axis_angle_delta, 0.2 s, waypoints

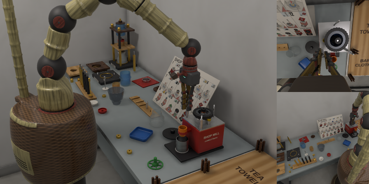R 424 -470 201, 0 1 -100, -35 -94 -1, 11. Camera -686 -1222 907, 65 62 -43, 69 -73 -2

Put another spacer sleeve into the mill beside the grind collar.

position: 0.0 0.0 -0.7; rotation: -0.75 -0.66 -0.01 0.2; gripper: 0.8
